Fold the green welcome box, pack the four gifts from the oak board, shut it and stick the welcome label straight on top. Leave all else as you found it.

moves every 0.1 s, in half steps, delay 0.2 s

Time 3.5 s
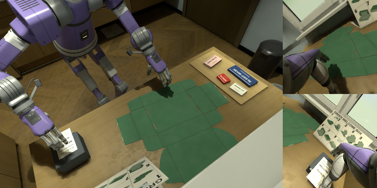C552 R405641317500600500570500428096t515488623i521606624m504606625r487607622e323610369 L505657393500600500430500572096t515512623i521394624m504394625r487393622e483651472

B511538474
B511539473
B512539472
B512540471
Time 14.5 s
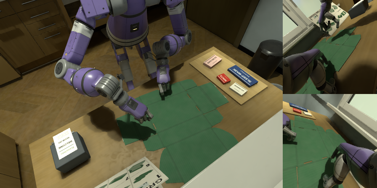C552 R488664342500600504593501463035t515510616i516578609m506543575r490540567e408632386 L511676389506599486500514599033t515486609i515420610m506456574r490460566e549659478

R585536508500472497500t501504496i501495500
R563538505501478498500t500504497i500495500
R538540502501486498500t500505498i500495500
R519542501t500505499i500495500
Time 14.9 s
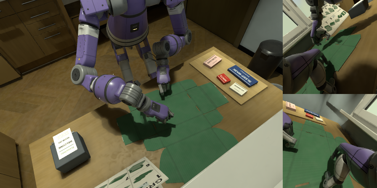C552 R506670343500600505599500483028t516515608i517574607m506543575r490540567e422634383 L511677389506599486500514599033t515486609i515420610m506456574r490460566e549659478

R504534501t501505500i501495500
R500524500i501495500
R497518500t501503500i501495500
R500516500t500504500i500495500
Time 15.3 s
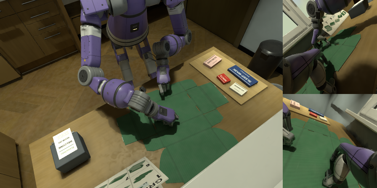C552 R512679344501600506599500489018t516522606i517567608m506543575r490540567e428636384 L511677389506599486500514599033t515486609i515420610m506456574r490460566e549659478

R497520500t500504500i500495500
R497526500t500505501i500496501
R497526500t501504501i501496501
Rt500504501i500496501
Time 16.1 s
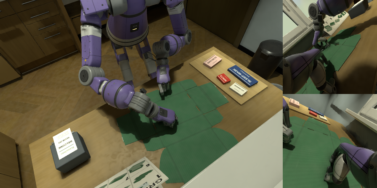C552 R513680343502600505599498489005t517530605i518559607m506543574r490540567e428637384 L511677390506599486500514599033t515486609i515420610m506456574r490460566e549659478

R493530503t500504501i500497501 L503508502
R492532501t500504501i500497501 L503510500
L502510497
Rt500503502 L503508492
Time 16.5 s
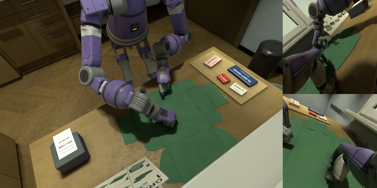C552 R513680343503600505599498489002t517534605i519558606m506543574r490540567e428637384 L511678390506599486500514599033t515486609i515420610m506456574r490460566e550658479

Rt500503502i499502502 L505504489
L505504486
L505504486e508498489
Rt500502502i499502502 L504504488t500501501
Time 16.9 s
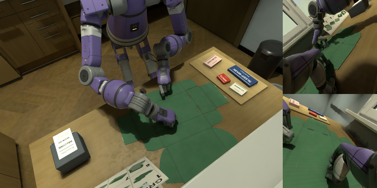C552 R512680343503600505599498489000t517536605i518559606m506543575r490540567e428637384 L512678389506599486500514599033t515486609i515420610m506456574r490460566e550658478

Rt501503499i500496499m500500499r500500499 L505504489
Rt502511494i502489495m500500497r500500497 L504498491
Rt503518489i503482490 L503492492497500498500
Rt503516492i503484493m500500497r500500497 L502482494486502495500t499499500
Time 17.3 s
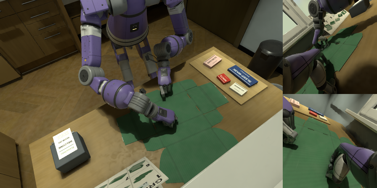C552 R512680343502600505599498489000t517540602i519557604m506543573r490540566e428637384 L512678388506599486500514599035t516488610i515420610m506456574r490460566e551658476

R492524504i502487495m500500497r500500497 L500476497479502492500
Rt502514492i502486494m500500497r500500497 L501474498475500490500t498497498
Rt503515491i503485493m500500497r500500497 L500476497474500489500t497496498
Rm500500497r500500497 L500480497475500490500t499498499
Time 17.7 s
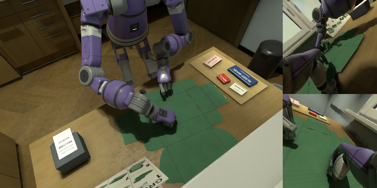C552 R513680343503600504599498489000t518543602i520554603m506543570r490540562e428637384 L512674387510597477501523597036t517489611i515420610m506456574r490460566e551658479

Ri503485492m500500497 L500482500475500490500
Rt503516490m500500497r500501497 L502476494479500492500
Rm500500497 L504470488486500495500t500501500
Rm500501498 L508468479492500497500
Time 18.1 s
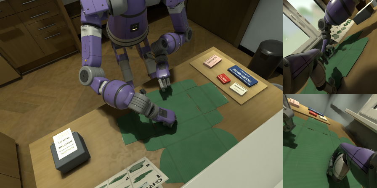C552 R513680343503600505599498489000t518543603i519554604m506543566r490540559e428637384 L513670386517590460503540592033t515486609i515420610m506456574r490460566e551658484

Ri503484492m500501498r500501499 L512468469
L516476460e512498455
Rm500501499r500501499 L519484452
Rr500501499 L522492447
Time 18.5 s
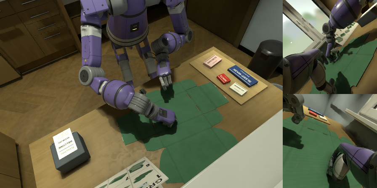C552 R513680343503600505599498489000t518543603i519554604m506544563r490542557e428637384 L515663381518587455504545589034t515487609i515420610m506456574r490460566e551658482

L522496447
L522504447
L521514446
L519522452
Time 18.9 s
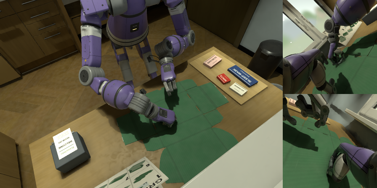C552 R513680343503600505599498489000t518543603i520554604m506545563r490543556e428637384 L519661371519588455504545589034t515487609i515420610m506456574r490460566e553657472

L515526462
L512526472
L508524481
L504516488
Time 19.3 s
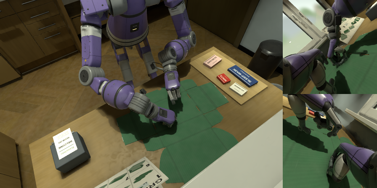C552 R513680343503600505599498489000t518543603i520554604m506545563r490543556e428637384 L523665362518588455504545589034t515487609i515420610m506456574r490460566e554656467

hold
hold
hold
L491500523508500503500e508498506
L480498549517500507500
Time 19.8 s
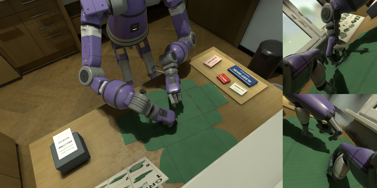C552 R513680343503600505599498489000t518543603i520554604m506545563r490543556e428637384 L523668360518588455504545589034t515487609i515420610m506456574r490460566e553656466

L472496571523500509500
L468498580528500510500
L465500585529500511500
L466502579528500510500e487506518
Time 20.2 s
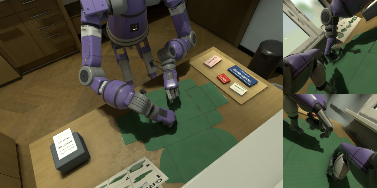C552 R513680343503600505599498489000t518543603i520554604m506545563r490543556e428637384 L520667370515592464502536593034t515487609i515420610m506456574r490460566e554657469

L472510561523500509500
L478520538517500507500
L488530524511500505500
L497534515506500502500
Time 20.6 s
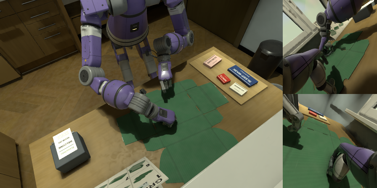C552 R513680343503600505599498489000t518543603i520554604m506545563r490543556e428637384 L512669387508598482500518598034t515487609i515420610m506456574r490460566e550658474

L503530507
L502522501
hold
L500504497
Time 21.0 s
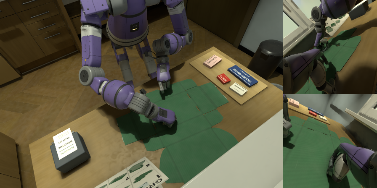C552 R513680343503600505599498489000t518543603i520554604m506545563r490543556e428637384 L511674390506599486500514599034t515487609i515420610m506456574r490460566e551658477

hold
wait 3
R492530504 L501508498
R492532504 L500516497
R492534504 L501518496
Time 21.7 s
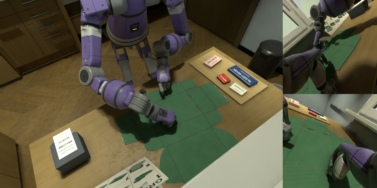C552 R513680343503600505599498489000t518543603i520554604m506545563r490543556e428637384 L511676390506599486500514599034t515487609i515420610m506456574r490460566e551658478

L502512494
L503508492
L505504489
L505504486
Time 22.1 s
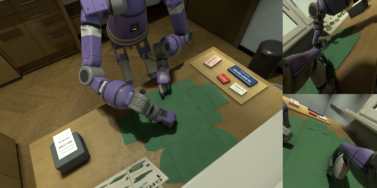C552 R513680343503600505599497489000t518543603i520554604m506545563r490543556e428637384 L511678390506599486500514599034t515487609i515420610m506456574r490460566e551658479

L505504486
L505504486t501500501
L505502489
L506496492
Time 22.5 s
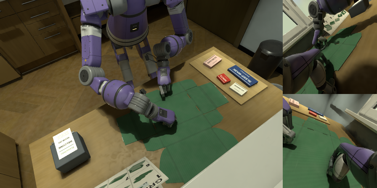C552 R513680343503600505599497489000t518543603i520554604m506545563r490543556e428637384 L512678388506599486500514599034t515487609i515420610m506456574r490460566e551658477

L503490492496500499500t500499501
L502482494486500495500
L501476498477500491500
L501474498474500489500t498497499e507496525
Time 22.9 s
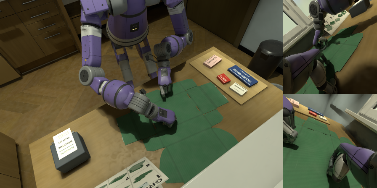C552 R513680343503600505599497489000t518543603i520554604m506545563r490543556e428637384 L512677387506599485500515599036t517489610i515420610m506456574r490460566e551658476

L500476497474500489500t498496499
L501478496475500490500t497496498
L502478494477500491500
L505472489481500492500t498495497
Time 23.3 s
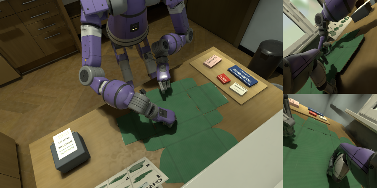C552 R513680343503600505599497489000t518543603i520554604m506545563r490543556e428637384 L512672387513594469502531595036t517489611i515420610m506456574r490460566e552658481

L507466483486500495500
L510462472492500497500
L514466463t498495497
L519474452
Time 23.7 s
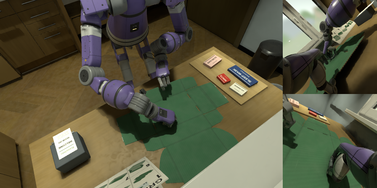C552 R513680343503600504599497489000t518543603i520554604m506545563r490543556e428637384 L513667386518588457504543590035t517488610i515420610m506456574r490460566e551657484

L521486446
L524492441e516494453
L525498440t499499500
L525506440t499500501
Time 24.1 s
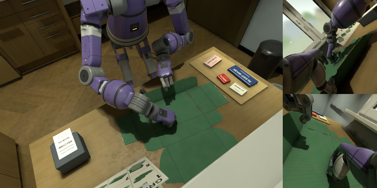C552 R513680343503600505599497489000t518543603i520554604m506545563r490543556e428637384 L516661377518588456504544590032t516484607i515420610m506456574r490460566e553657473

L523518443t498500502
L523526450t498501502
L519532459t499502502
L513530470t499503502
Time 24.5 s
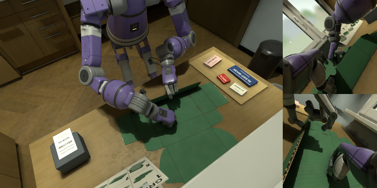C552 R513680343503600504599497489000t518543603i520554604m506545563r490543556e428637384 L520662367518588456504544590031t515484607i515420610m506456574r490460566e554656468

L509526480t499504502
L508520489t500505502
Lt501505503
L507516493500500500500
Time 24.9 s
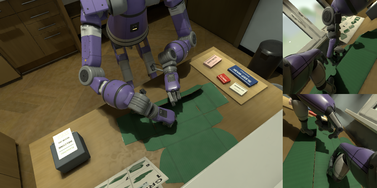C552 R513680343503600504599497489000t518543603i520554604m506545563r490543556e428637384 L522666361518588456504544590031t514484608i515420610m506456574r490460566e554656465

Lt501506504
hold
Lt501506504
Lt502507505
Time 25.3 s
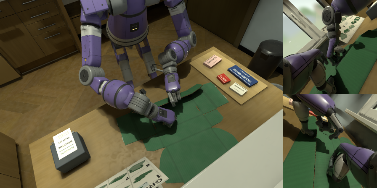C552 R513680343503600504599497489000t518543603i520554604m506545563r490543556e428637384 L522666361518588456504545589032t515484608i515420610m506456574r490460566e554656465

hold
Lt502508505
L506518495
hold
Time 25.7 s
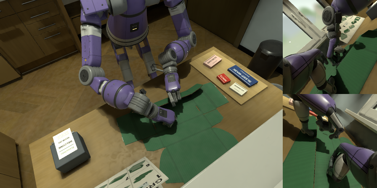C552 R513680343503600504599497489000t518543603i520554604m506545563r490543556e428637384 L522666361518588456504545589032t515485609i515420610m506456574r490460566e554656465

Lt502509504
hold
hold
Lt501509503
Lt501510503
hold
hold
Lt502510503
hold
hold
Lt502510502
hold
Lt502511502
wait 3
